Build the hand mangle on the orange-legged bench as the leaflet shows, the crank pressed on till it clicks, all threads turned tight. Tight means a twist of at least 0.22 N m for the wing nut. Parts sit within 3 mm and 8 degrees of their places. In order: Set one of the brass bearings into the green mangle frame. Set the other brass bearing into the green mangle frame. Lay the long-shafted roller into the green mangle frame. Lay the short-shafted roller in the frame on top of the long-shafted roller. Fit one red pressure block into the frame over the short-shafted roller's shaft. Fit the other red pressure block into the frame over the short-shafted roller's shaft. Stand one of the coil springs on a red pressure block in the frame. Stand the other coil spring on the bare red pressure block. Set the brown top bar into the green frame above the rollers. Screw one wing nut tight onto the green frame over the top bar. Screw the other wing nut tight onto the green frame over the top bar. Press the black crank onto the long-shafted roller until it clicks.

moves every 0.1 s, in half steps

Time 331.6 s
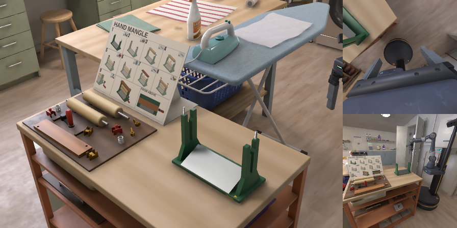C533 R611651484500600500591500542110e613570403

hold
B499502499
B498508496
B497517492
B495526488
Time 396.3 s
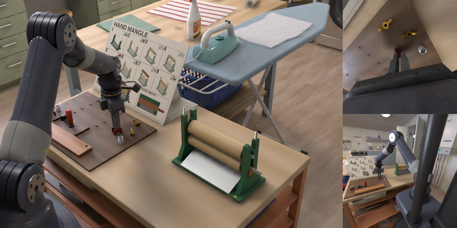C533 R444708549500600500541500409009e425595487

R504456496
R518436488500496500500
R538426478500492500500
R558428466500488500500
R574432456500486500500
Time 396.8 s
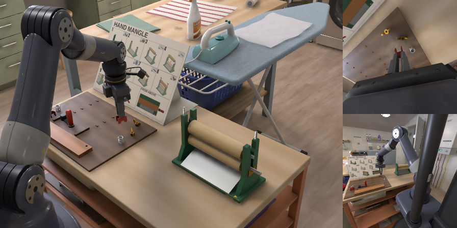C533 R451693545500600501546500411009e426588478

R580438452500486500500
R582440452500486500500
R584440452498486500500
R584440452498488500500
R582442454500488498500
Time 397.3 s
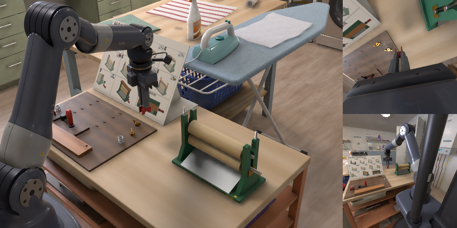C533 R474676533500600500557501418009e432583467

R582442454500486498500
R580442454500486500500
R580444454500486500500
R574448456498488498500
R566456462498490498500
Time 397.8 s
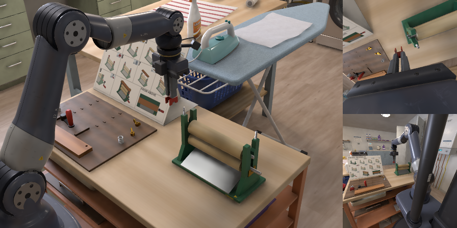C533 R495661521500600500567500426009e439583461

R556466468500490500500
R546476472500492500500
R530492480
R514508490500498500500
R504508496
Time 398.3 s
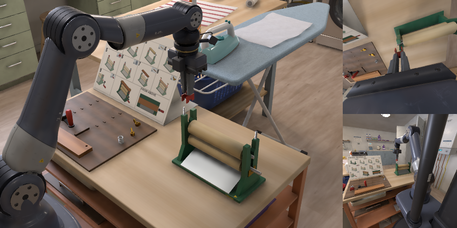C533 R506657515500600500571500430009e444585459

R500502498
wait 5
R498500498
hold
hold
hold
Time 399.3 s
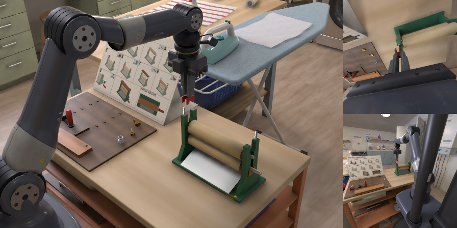C533 R506658515500600500571500430009e444585460

R500504500500500498500
R500510500498500498500
R498520498
R500528496
R500536496
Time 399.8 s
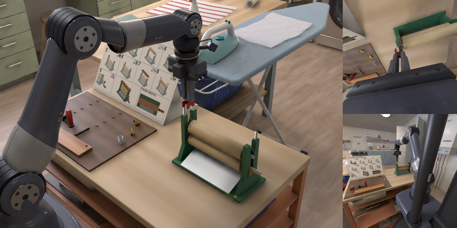C533 R506663515501600499571499430009e445585460

R500542498
R498546498
R498544498
R498540498
R500536498
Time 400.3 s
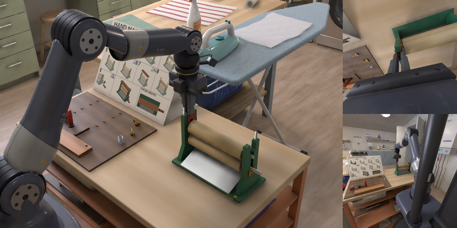C533 R506675515501600499571499430009e447587462

R498528498
R498518498
R498508498
R500504498500500500510
R500500500500500500505
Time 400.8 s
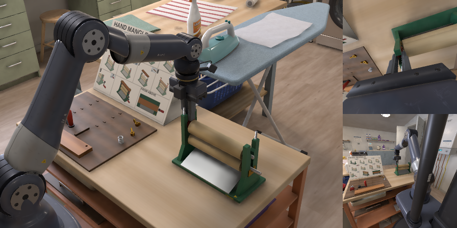C533 R506679515501600499571499430018e448589463

hold
R498498498
hold
hold
hold
R500480498
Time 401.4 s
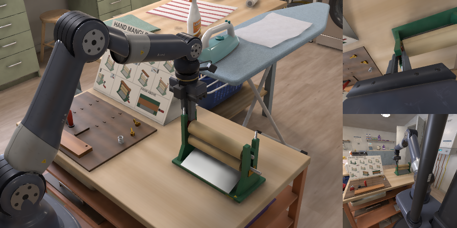C533 R506679515501600499571499430014e448589463

R496460498
R482442506502506500500
R462442518502514500500
R436464532500524500500
R414492542500530500508
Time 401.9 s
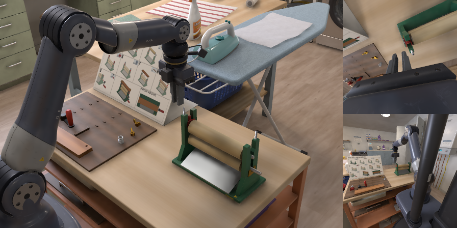C533 R496668521501600500561499421014e441584462

R408510546500532500500
R406516546500532500500
R406520544500530500500
R404520543502532502500
R408520546502532502500
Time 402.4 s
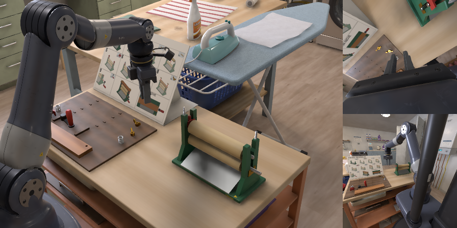C533 R471673533501600500535499406022e431582466

R408520546500532500500
R406520546500532500500
R406518546502532500500
R406518546502532502500
R408520544502532502500
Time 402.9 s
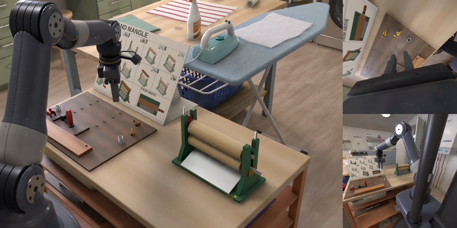C533 R445678546501600499506499400022e422584473

R410520544502532500500
R408520544502532500500
R406520546500532502500
R408518546500532502500
R408518546502532500500
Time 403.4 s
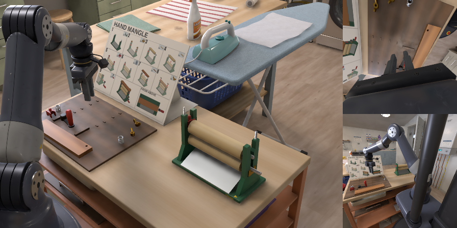C533 R420684559500600499476499403022e413589483

R408518544502530500500
R408520544502532500500
R410520544502532500500
R410518544502530502500
R410518544500530502500
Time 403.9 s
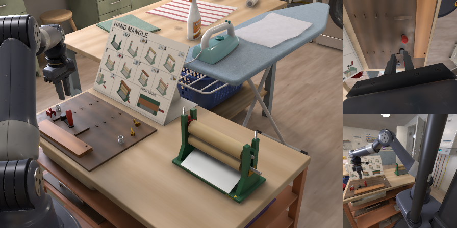C533 R395690572500600500449500414022e402598493

R418518540500528500500
R428518534502526500500
R440516528502522500500
R454516522502516502500
R472518512502510502500
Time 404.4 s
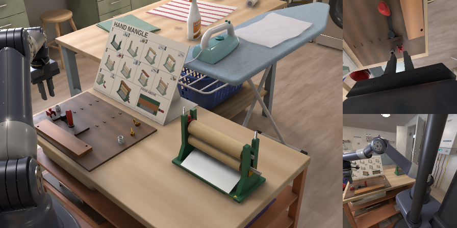C533 R378695580500600500433500426022e393610501

R486518506
R496512500500502500500
R500504498
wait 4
R502498498
hold
R502498498
hold
hold
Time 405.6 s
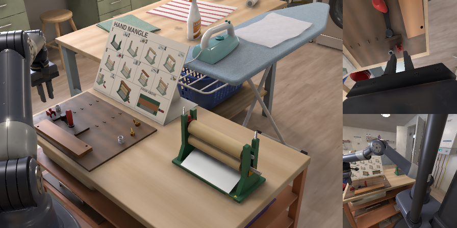C533 R377697581500600500431500427022e392612502

R502516498
R502532498
R502542498
R500538498
R500532498
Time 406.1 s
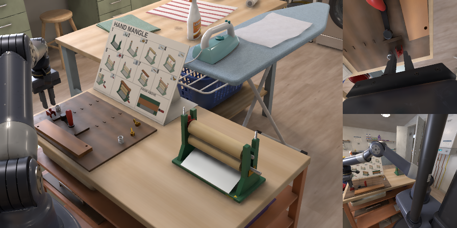C533 R378705581500600500431500427022e392615504

R500522498
R500510498
hold
hold
R500498498502500500478
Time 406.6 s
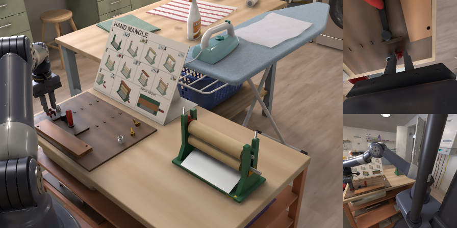C533 R378708581500600500431500427022e391616504

hold
hold
hold
hold
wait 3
R502478498
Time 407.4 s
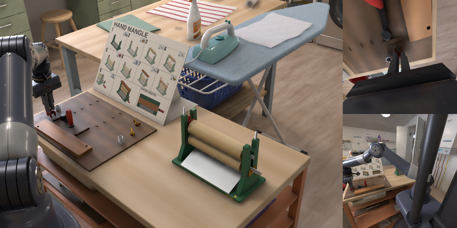C533 R378708581500600500431500427009e391616504

R504454496
R514432488500494500500
R530422478500488500500
R556430464500482500500
R576448450498478500500
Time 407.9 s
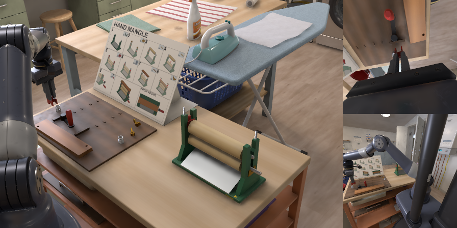C533 R384692577500600501438501422009e395605497

R590462442498476500500
R592470440500476500500
R594474438500476500500
R592474440498478500500
R592474440498478500500
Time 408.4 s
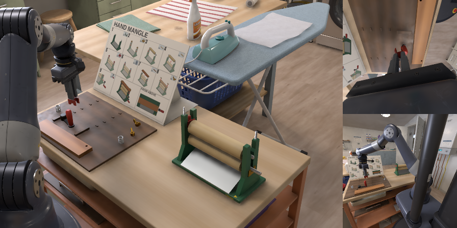C533 R409684561499600500456500410009e407590484

R592474440500476498500
R594474438500476498500
R594474438500476500500
R592474440500476500500
R592472440498476498500
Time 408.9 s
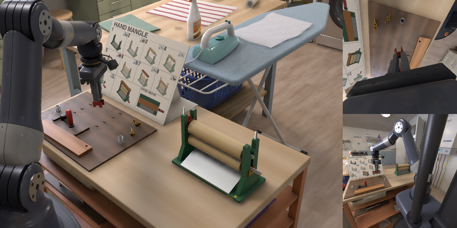C533 R434678545499600501478501403009e417582471

R594472438498476498500
R594474440500476500500
R594474440500476500500
R592474440498476500500
R592474438498476498500
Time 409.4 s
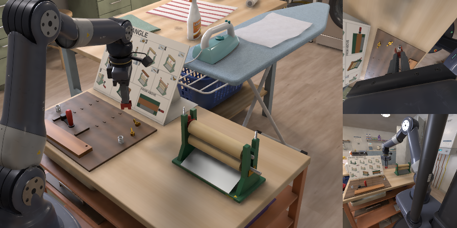C533 R460671530499600500501500400009e424578461

R592474440500476498500
R592474440500476500500
R594474440500476500500
R594474438500476500500
R594474438500476498500
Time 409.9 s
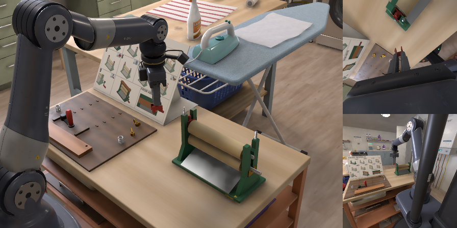C533 R485664514499600501523501403009e432577454

R592474438498476498500
R590476440498476500500
R594476440500476500500
R592476442500476498500
R592476440500476498500
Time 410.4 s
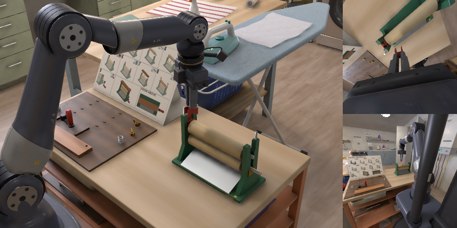C533 R510658498500600500545501410009e443581451

R592478438500476500500
R592484438500476500500
R592490440498478498500
R586496444498480498500
R576500450500480500500
